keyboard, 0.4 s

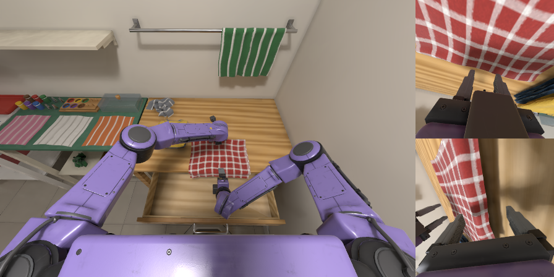R 69 742 266, 0 66 75, 0 75 -66, 93. L 52 685 482, 1 91 42, -99 5 -9, 45. Base. Head 0 54. Camera 1547, 0 81 58, 100 0 0

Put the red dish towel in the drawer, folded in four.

R> a2 f3 w2 L> d6 f6 w8 e2 j1
